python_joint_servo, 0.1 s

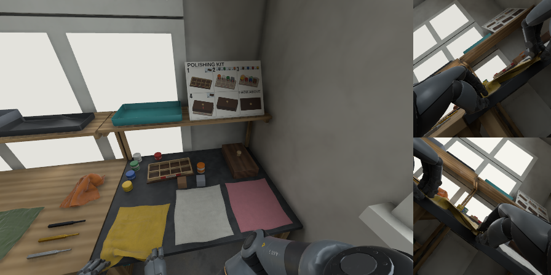R joints 34 14 -106 71 -47 -95 130, 452 36 10, 76 -6 -65, 65 -6 76, 1, tips 16 37 125, 24 54 126, 6 53 125, -13 57 121. L joints -17 23 -21 85 -8 27 22, 499 204 11, 69 -33 -65, -59 28 -76, 2, tips 17 -34 123, 24 -54 125, 6 -52 125, -13 -53 121. Torso joints 724. Base. Head -25 32. Camera 131 -38 721, 77 -36 -53, -42 -91 0
right.servo_j([0.589, 0.242, -1.851, 1.234, -0.812, -1.662, 2.277])
right.gripper.move(0.001)
right.move_thumb(0.016, 0.037, 0.125)
right.move_index(0.024, 0.054, 0.126)
right.move_middle(0.006, 0.053, 0.125)
right.move_ring(-0.013, 0.057, 0.121)
left.servo_j([-0.298, 0.393, -0.367, 1.485, -0.143, 0.469, 0.382])
left.gripper.move(0.002)
left.move_thumb(0.017, -0.034, 0.123)
left.move_index(0.024, -0.054, 0.125)
left.move_middle(0.006, -0.052, 0.125)
left.move_ring(-0.013, -0.053, 0.121)
torso.move(0.724)
base.move(0.000, 0.000, 0.000)
head.move(-0.438, 0.559)

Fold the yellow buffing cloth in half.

right.servo_j([0.588, 0.245, -1.852, 1.243, -0.813, -1.666, 2.271])
right.gripper.move(0.000)
right.move_thumb(0.017, 0.044, 0.123)
right.move_index(0.024, 0.049, 0.125)
right.move_middle(0.006, 0.049, 0.125)
right.move_ring(-0.013, 0.051, 0.121)
left.servo_j([-0.305, 0.396, -0.366, 1.494, -0.144, 0.468, 0.384])
left.gripper.move(0.000)
left.move_thumb(0.017, -0.039, 0.123)
left.move_index(0.023, -0.048, 0.124)
left.move_middle(0.006, -0.047, 0.125)
left.move_ring(-0.013, -0.048, 0.121)
